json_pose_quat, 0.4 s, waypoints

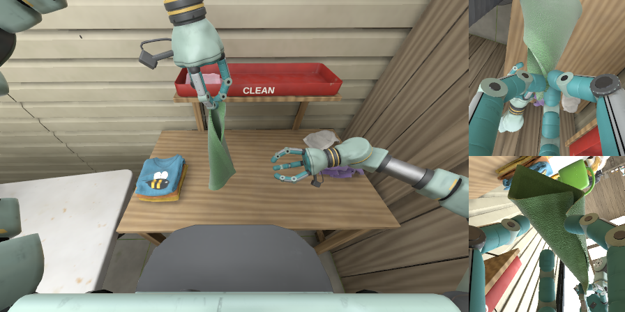R 427 -145 220, 0 95 -31, -57 26 78, 41, tips 0 -28 147, 25 14 147, -25 14 147. L 438 46 450, -1 -17 -99, 65 75 -13, 0, tips 0 8 142, 3 -6 141, -8 2 140. Base. Head 0 48. Camera 105 -2 640, 67 0 -75, 0 -100 0
{"right": {"position": [0.427, -0.145, 0.220], "rotation": [0.177, -0.242, 0.773, 0.559], "gripper": 0.041, "thumb": [0.000, -0.028, 0.147], "index": [0.025, 0.014, 0.147], "middle": [-0.025, 0.014, 0.147]}, "left": {"position": [0.438, 0.046, 0.450], "rotation": [0.027, 0.344, 0.935, -0.081], "gripper": 0.000, "thumb": [0.000, 0.008, 0.142], "index": [0.003, -0.006, 0.141], "middle": [-0.008, 0.002, 0.140]}, "base": [0.000, 0.000, 0.000], "head": [0.000, 0.838]}

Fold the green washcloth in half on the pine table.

{"right": {"position": [0.425, -0.132, 0.222], "rotation": [0.164, -0.253, 0.769, 0.564], "thumb": [0.000, -0.029, 0.147], "index": [0.024, 0.014, 0.147]}, "left": {"position": [0.439, 0.046, 0.450], "rotation": [0.032, 0.383, 0.920, -0.078], "gripper": 0.028, "thumb": [0.000, -0.015, 0.126], "index": [-0.023, 0.013, 0.114], "middle": [0.022, 0.012, 0.115]}}
